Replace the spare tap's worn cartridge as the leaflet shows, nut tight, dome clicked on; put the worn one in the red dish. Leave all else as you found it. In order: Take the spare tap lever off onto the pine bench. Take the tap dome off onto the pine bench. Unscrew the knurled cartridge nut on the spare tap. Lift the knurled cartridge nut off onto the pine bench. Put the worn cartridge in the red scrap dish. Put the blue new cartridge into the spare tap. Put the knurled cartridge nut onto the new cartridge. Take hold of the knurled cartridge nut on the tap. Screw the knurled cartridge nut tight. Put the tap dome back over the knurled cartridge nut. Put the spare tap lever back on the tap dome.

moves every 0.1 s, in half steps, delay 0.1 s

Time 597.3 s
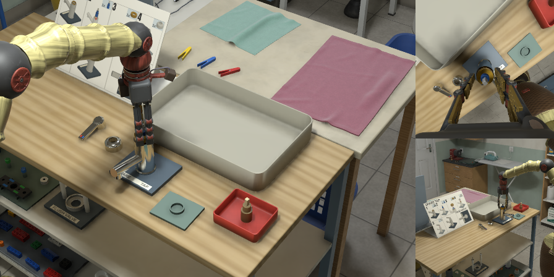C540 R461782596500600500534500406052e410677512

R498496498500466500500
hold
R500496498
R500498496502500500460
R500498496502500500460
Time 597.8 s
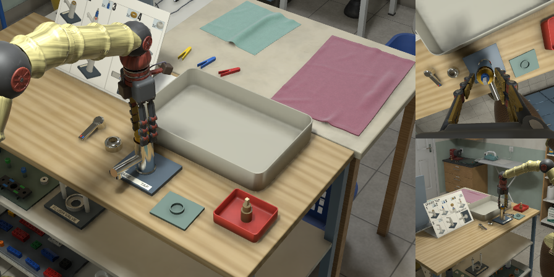C540 R461782596500600500554500416052e410677512

R500496496500500500460
hold
hold
R498498498500500500460
R498496498500500500490
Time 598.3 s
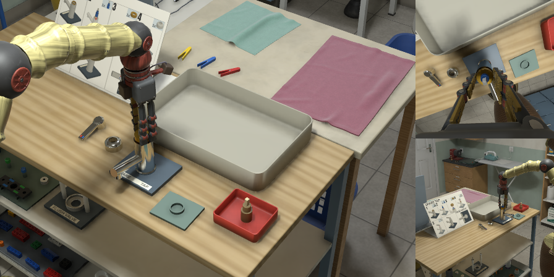C540 R461782596500600500555500416043e410677512

R498496498500500500490
R498496498500500500490
hold
R498496498500518500500
R498496498500548500500
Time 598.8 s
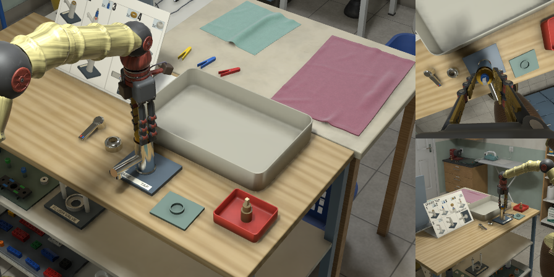C540 R461782596500600500554500416042e410677512

R498498498500580500500
R498498498500602500500
R498498498500614500500
R498498498500618500500
R498498498500618500500
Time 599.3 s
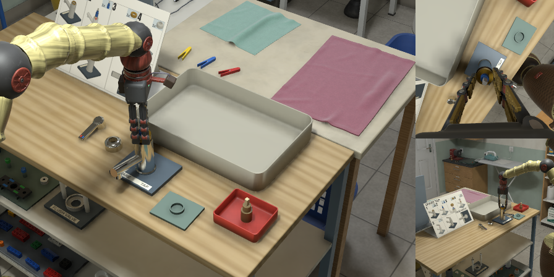C540 R461782596500600500479500402042e410677512

R498498498500618500500
R498498498500618500500
R498498498500618500500
R498498498500618500500
R498498498500618500500
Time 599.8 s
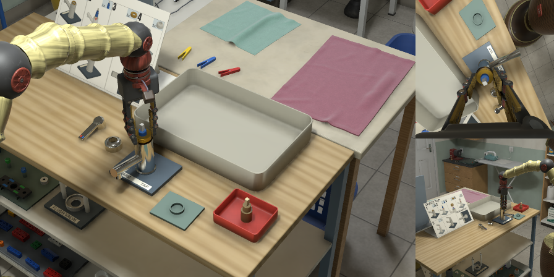C540 R461782596500600500406500466042e410677512

R498498498500618500500
R498498498500618500500
R498498498500612500500
R500498498500598500500
R500498500500586500500
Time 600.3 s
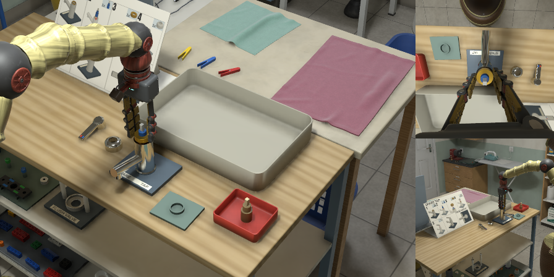C540 R461783596500600500420500560042e410677512

R500498500500580500500
R500498500500574500500
R500498498500564498500
R500498498500554498500
R500498498500546500500
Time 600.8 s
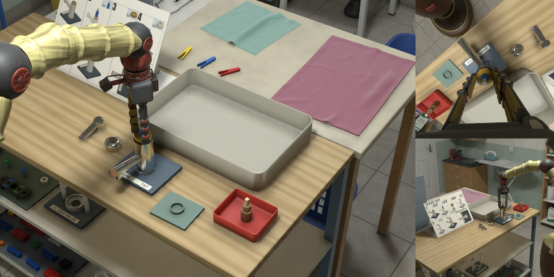C540 R461783596500600500470500595042e410677512

R500496498500538500500
R500496498500530500500
R500496498500522500500
hold
hold
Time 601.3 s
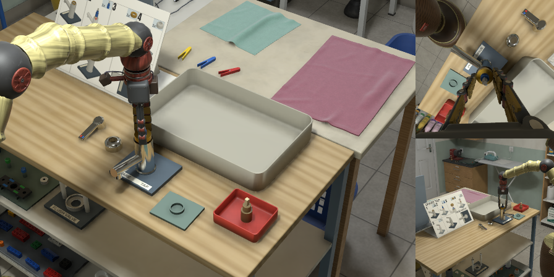C540 R461783596500600500495500600042e410677512

Re503496506
hold
hold
R498496498502502500512
hold
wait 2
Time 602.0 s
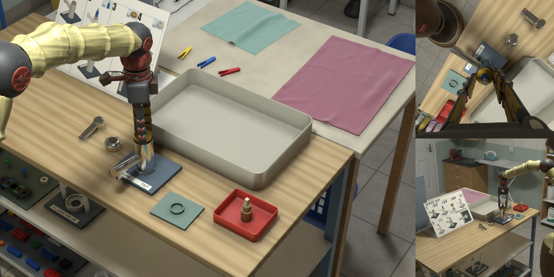C540 R461783596500600500495500600042e410676512

hold
hold
R500498498500500500500
hold
hold
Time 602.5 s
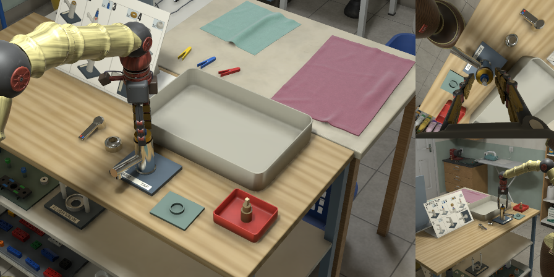C540 R461783596500600500496500600054e410676512

R500496496
hold
hold
hold
R500480498500496498512
R500460498502492496500
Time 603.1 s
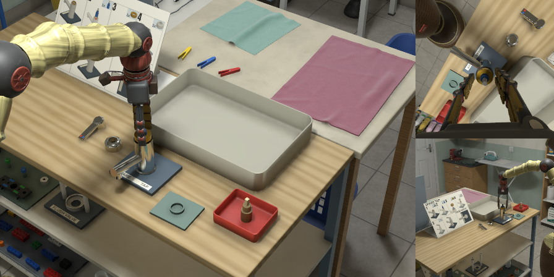C540 R461783596500600500495500600054e410676512

R500432500505486492500
R494420503507482489500
R476434522507476485500
R458466540508470483500
R445492553508468481500
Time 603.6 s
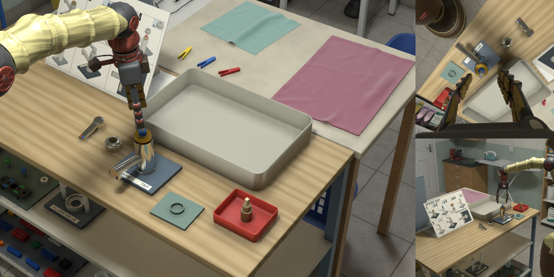C540 R458768599509599506480496598066e404672506

R445500555510468481500
R447508547512468481500
R454518542512468481500
R461534535512468483500
R467548531510468483500
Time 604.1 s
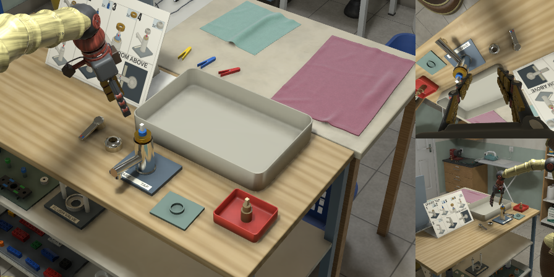C540 R445771612522596518452495588066e397671505

R474560526510468481500
R476566522512468481500
R478568518512468481500
R480568516510468483500
R481566514509472485500
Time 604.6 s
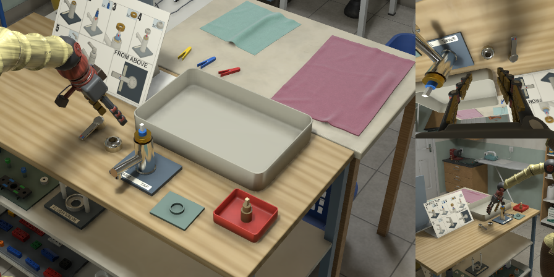C540 R438789619531589534427498569066e394674508

R485560511507480489500
R492550503505488494500
R498536500e508512525
R500518498e507506517
R500504498e503504510
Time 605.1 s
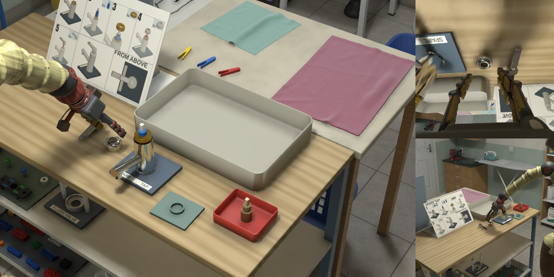C540 R436801621531586540421500561066e394678512

Re501504506
hold
hold
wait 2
R500510498500500500495
R500524498
